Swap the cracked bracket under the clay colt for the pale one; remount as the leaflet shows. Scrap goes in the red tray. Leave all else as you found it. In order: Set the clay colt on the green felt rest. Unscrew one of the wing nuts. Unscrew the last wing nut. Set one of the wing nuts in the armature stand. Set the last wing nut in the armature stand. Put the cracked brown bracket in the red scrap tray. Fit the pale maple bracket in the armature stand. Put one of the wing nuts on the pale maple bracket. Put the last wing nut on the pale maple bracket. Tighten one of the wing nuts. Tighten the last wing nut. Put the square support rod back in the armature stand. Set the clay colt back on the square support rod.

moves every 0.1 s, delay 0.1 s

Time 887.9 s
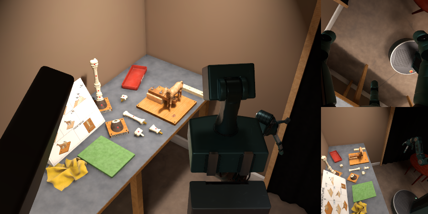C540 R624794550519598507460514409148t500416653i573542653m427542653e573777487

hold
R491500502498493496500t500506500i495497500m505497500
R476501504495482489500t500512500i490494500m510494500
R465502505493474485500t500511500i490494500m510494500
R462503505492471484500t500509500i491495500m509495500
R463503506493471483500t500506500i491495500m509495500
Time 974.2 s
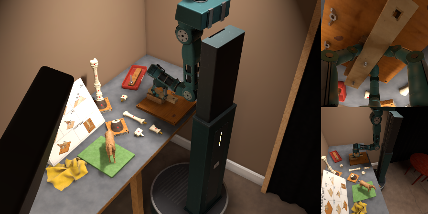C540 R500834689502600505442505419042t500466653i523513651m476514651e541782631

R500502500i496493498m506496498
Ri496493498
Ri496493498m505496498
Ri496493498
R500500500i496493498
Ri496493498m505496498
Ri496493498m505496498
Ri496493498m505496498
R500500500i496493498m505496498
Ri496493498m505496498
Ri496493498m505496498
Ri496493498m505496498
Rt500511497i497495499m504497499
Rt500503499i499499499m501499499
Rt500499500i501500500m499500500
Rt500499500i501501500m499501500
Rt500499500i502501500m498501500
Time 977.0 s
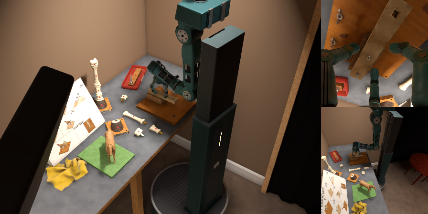C540 R501827691502600505442505419063t500460652i534520652m466520652e539782632

R504495549497499501500
R505507551
R505517547499500500500
R504528535
R503533521500500501500
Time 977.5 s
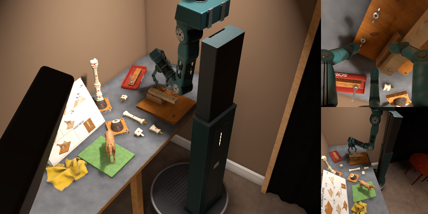C540 R503826714501600500443500418063t500460652i534520652m466520652e528782645

R501523508
hold
hold
hold
Rm499501500
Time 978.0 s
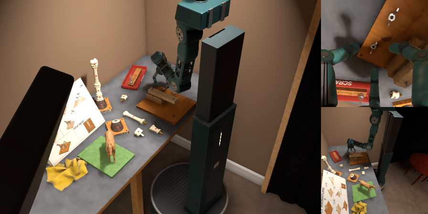C540 R503835719500600500443500418063t500460652i534520652m466520652e526781648

Rt500493502i507504502m493504502
Rt500480504i520511504m480511504
Rt500465502i531518502m469518502
Rt500467499i531518498m469518498
Rt500478497i521512496m479512496
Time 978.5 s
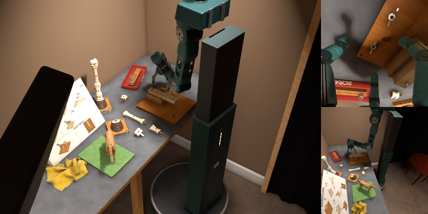C540 R503835719500600500443500418117t500433656i558533656m442533656e527782648

Rt500487497
Rt500493498
hold
Rt500500499
Rt500508500i497498500m503498500
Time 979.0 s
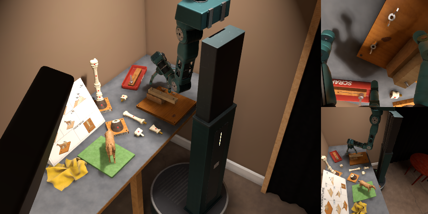C540 R503835719500600500443500418148t500414653i573542652m428542653e527782648

R500500501500498500500t500513500i492495500m508496500
R500501501500497500500t500512500i490494500m510494500
Rt500509500i490494500m510494500
Rt500506500i490494500m510494500
Rt500505500i490494500m510494500
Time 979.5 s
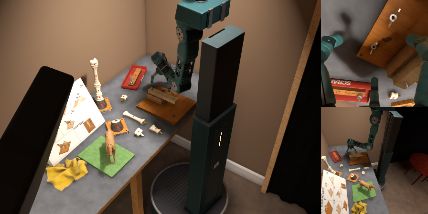C540 R503835720500600500445500417124t500430653i561535653m439535653e527782648

Rt500505500i490494500m510494500
Rt500506500i490494500m510494500
Rt500507500i490494500m510494500
Rt500508500i490494500m510494500
Rt500509500i490494498m510494498
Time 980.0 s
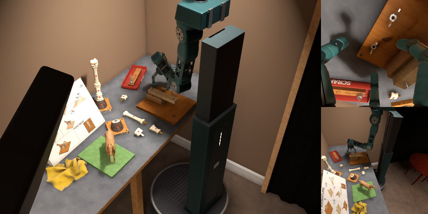C540 R503835720500600500445500417094t500439653i546526653m454526653e527782648

Rt500509500i490494493m510494493
Rt500509500i490494489m510494489
Rt500509500i489494486m511494486
Rt500512493i490494490m510494490
Rt500512489i491495495m509495495
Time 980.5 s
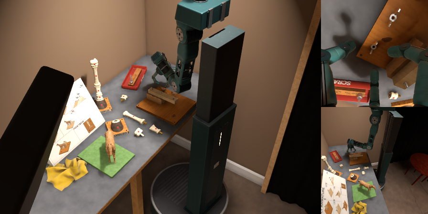C540 R503835720500600500445500417059t500453653i529517640m471517640e527782648

Rt500511486i492495498m508495498
Rt500512489i495497499m505497499
Rt500509494i495497500m505497500
Rt500507498
Rt500505500m502499500
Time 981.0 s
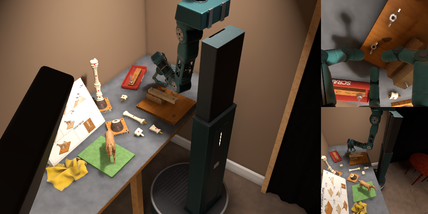C540 R503835720500600500445500417032t500472636i519511636m481511637e527782648

Rt500505500
Rt500506500
Rt500503499i497498498m503498498
R500502500t500502500i500500499m501500500
R500511500i501500500
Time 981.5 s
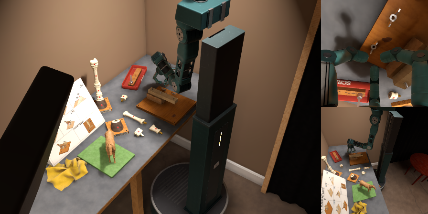C540 R503835720500600500445500417023t500479636i516510636m483510636e527782648

R500521500m499501501
R500526499
R500526500
R500523500
R500519500
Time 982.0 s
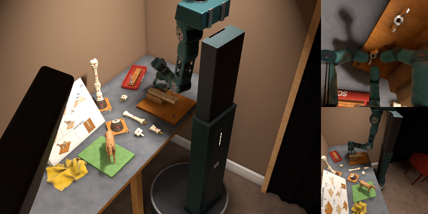C540 R503846719500600500445500417024t500479637i518510636m483510636e527782648

R500510500
hold
hold
Rt500504500i497498500m503498500
Rt500505500i496498500m504498500
Rt500505500i496498500m504497500
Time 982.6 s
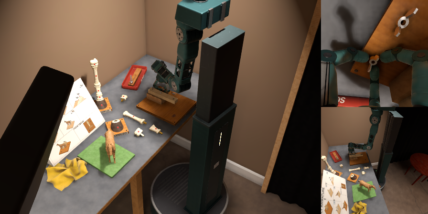C540 R503850719500600500445500417023t500480636i517510636m483510637e526781648

Rt500504500i496498500m504497500
Rt500504500i496498500m504497500
Rt500499500i496497500m500500499
Ri495497500
R500501500i495497499m499500499
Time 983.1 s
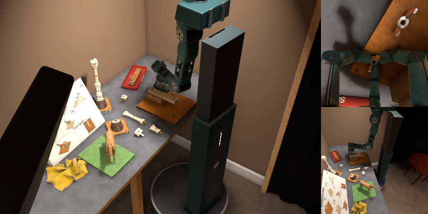C540 R503850719500600500445500417013t500484637i512507637m487507637e526781648

Rt500503498i499499498m503498499
Rt500506497i498499497m506496497
Rt500506497i498499497m507495496
Ri497498497
Ri497498498
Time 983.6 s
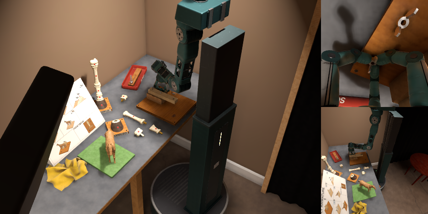C540 R503850719500600500445500417009t500485636i509505635m488507636e526781648

hold
Rt500505497m506496496
Rm506495496
Rm506495496
R500497500m506495496
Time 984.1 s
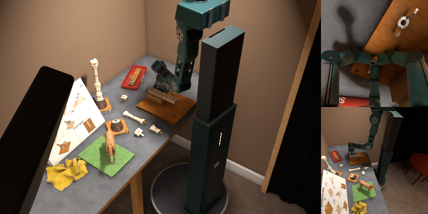C540 R503850719500600500445500417009t500485636i509505635m489507636e526781648

R500487500i497498498m506495496
R499475499t500506497m506495496
R498462498m506495496
R494457494m506495496
R483465484m506494495
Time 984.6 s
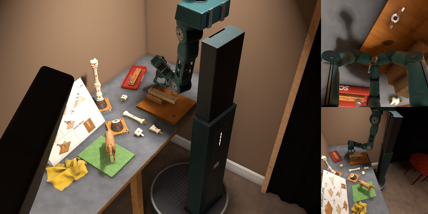C540 R503838719500600501445500417009t500486636i509505635m489507636e527782647

R472478473m506494495
R466486467m506494495
R466490468m506494495
R472499474m506494495
R481507482499500500500m506494495
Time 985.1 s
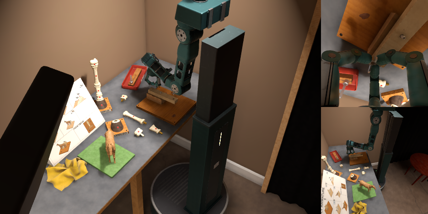C540 R488828705500600501445501417009t500486636i509505635m489507636e526782645

R491507491i498498499m505494496
Rt500505496m505494496
Rm505494496
Rm506494495
Rm506494495
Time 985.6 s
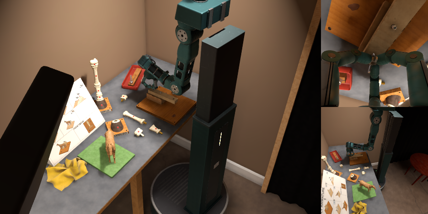C540 R485830702500600500445500417009t500485636i509505636m489507636e525782644

R500503500m506494495
R501505501m505494496
R501506500m505494496
R501505500i498498499m505494496
R500505500t500506496m505493495
R500505500m505493495
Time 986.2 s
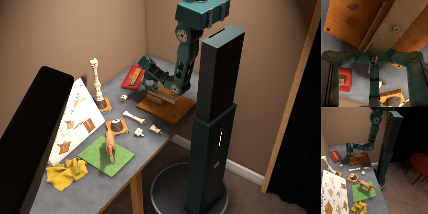C540 R485832702500600500445500417009t500485636i509505636m489507636e525782644

Ri498498499m505493496
Rm505493496
Ri498498498m505493495
Ri498498498m505493495
Rt500505497i498498498m504494496
Rt500502499i499499500m502498499
Rt500499500i500500501m500500501
Ri501501500m499501500
Rt500498500i502501500m498501500
Rt500498499i503502499m498501499
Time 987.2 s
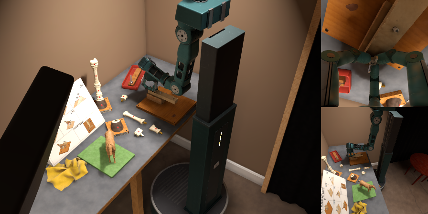C540 R485833702500600500445500417012t500484636i510506637m488507636e525782644

Rt500495500i505503500m496502500
Ri506504500m495503500
Rt500498500m495503500
Rm496502500
Rm499501500
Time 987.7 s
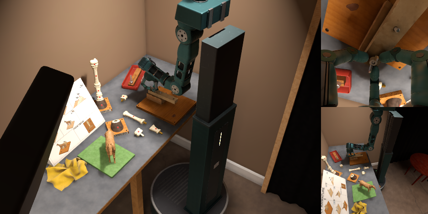C540 R485833702500600500445500417024t500479636i517510636m482510636e525782644

R501490500
R503477501m501499500
R516472504
R532477507
R545487508500501500500
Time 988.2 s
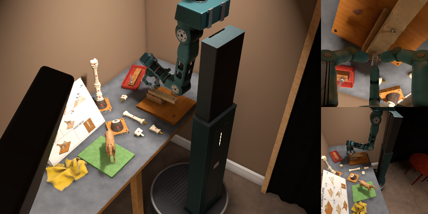C540 R490825703500600500445500417024t500480636i517510636m482510636e526782644

R550496510
R550506510500501499500
R547514510500501499500
R536524507
R524532505
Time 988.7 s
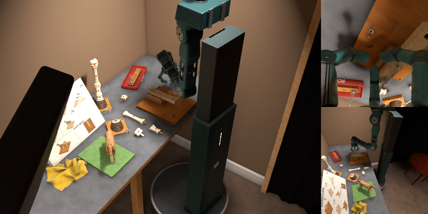C540 R514826708500600499443499418024t500480636i517510636m482510636e533782637

R513527502
R505512501501501500500
R500502500
hold
hold
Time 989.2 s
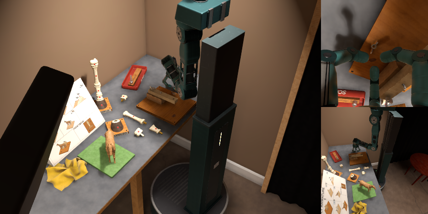C540 R519835709499600500443500418024t500480636i517510636m482510636e534782634

R500510500500499499500
R500521499500497499500
R500527499500497500500
R500526499
R500523500
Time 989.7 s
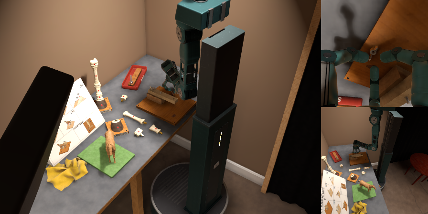C540 R519843709500600500445500416024t500480636i517510636m482510636e534782633

R500519500
R500512500
hold
hold
R500500500t500501500i499499500
Rt500504500i496498500m504498500
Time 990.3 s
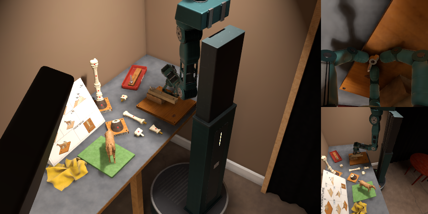C540 R519850709500600500445500416024t500480636i517510636m482510636e534782634

hold
Rt500504500i496498500
Rt500504500i496498500m504498500
Ri496498500m504498500
Rt500498500i500500501
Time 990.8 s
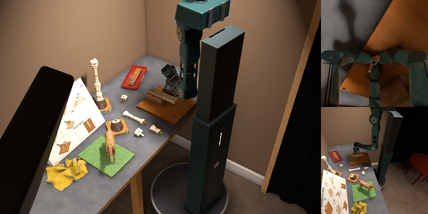C540 R519850709500600500445500416014t500485636i513507636m486508636e534782634

Ri501500500m504498500
Rm504497500
Rt500502499i498499499m501500499
Rt500505498i495497497m503499497
Rt500506498i493496496m504498496
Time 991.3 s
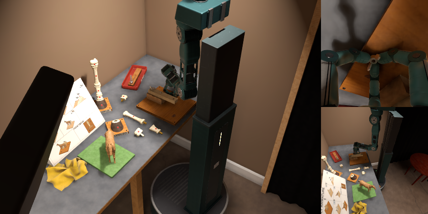C540 R519850709500600500445500416012t500483636i512507636m490506636e534782634

hold
hold
R500488500t500505497
R500474500i494497496
R498462499i494497496
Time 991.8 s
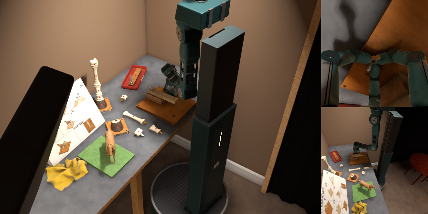C540 R519847709500600500445500416009t500485636i511506636m491505635e534782633

R494457495i493496496m504498497
R482464486
R470477476i493497496
R462486470
R461490470
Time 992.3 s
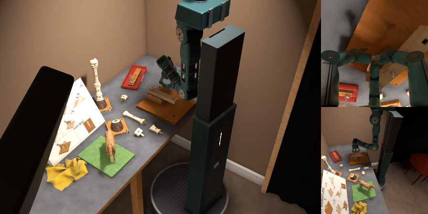C540 R510830702500600501445501416009t500485636i511506636m491505635e536782632

R469498476
R478506484
R488508492
hold
hold
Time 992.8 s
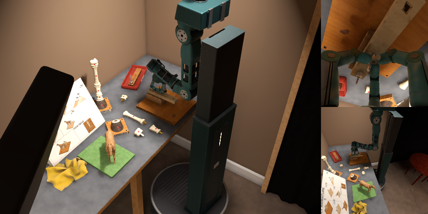C540 R498830692500600500445501416009t500485636i511506636m491505635e537782634

hold
R500501500
R500503501i493497495m504498498
R500505501i493497495
R500505501t500505496i493497495
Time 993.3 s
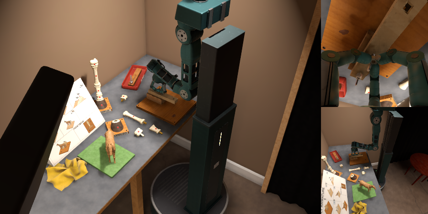C540 R498831693500600500445500416009t500485636i511506636m491505635e537782634

R500505500i493498495
R500505500i493498495
R500504500t500505497i493498496
R500502500i493498496
Ri492498496
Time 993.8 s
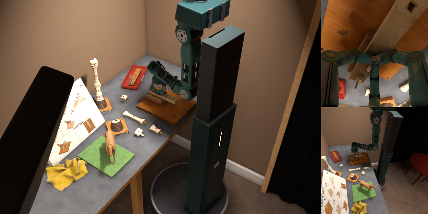C540 R498833693500600500445500416009t500485635i511506636m491505635e537782634

Ri492498496
Ri492498496
Rt500503498i495499497m502499499
Rt500501500i499500500m501500500
Rt500499500i501500500m499500500
R501500500t500498500i501501500m499501500
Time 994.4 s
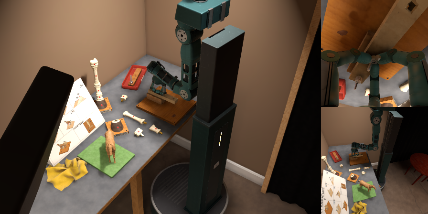C540 R498833693500600500445500416010t500484636i511507636m490506636e537782634

Rt500498499i502501499m498501499
Rt500497499i502501499m498501499
Rt500496500i505503500m494504500
Rt500497501i506503501
Rt500499501i506503501m495503501
Ri503502501
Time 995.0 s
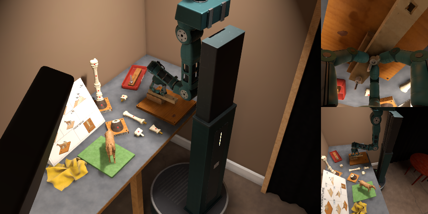C540 R498833693500600500445500416021t500479636i516509636m485509636e537782633

R499495500i501500500
R499483501i499499500
R494475504503500498500
R483477511507501495500
R473483517511502492500
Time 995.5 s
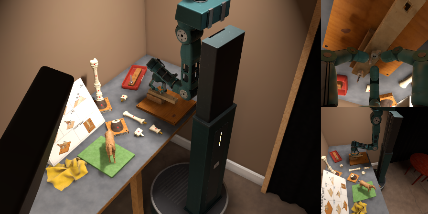C540 R497827693501600502445502416025t500479636i518511637m483510636e536782635

R467486521513502490500
R471489518512502492500
R484494510507501496500
R496499503
R501500500
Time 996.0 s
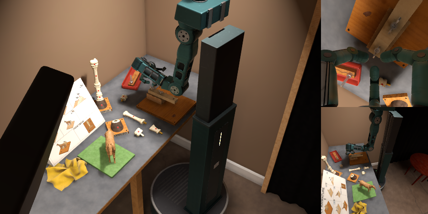C540 R485821702514597520445524420024t500480636i518510637m483510636e523782643

hold
hold
hold
Rt500504504i498499503m501500505
Rt500521508i500500514m502499514
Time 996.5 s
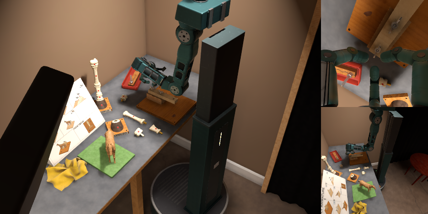C540 R485821702514597520445524420024t500480636i518510637m483510636e523782643

Rt500538506i497498521m501499521
Rt500549494i499500520m498501520
Rt500534492i496498510m503498511
Rt500521490
Rt500502499i495497500m505497500
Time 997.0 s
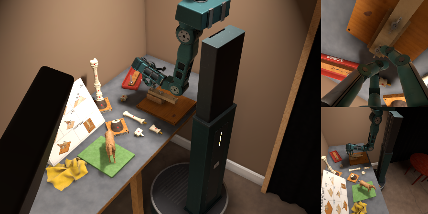C540 R485821702514597520445524420032t500528640i519511661m479512662e523782643

Ri497498499m502499498
Rt500491506i494497489m508495487
Rt500475514i495497469m506497469
Rt500473513i505503456m497502460
Rt500478509i510506464m491505467
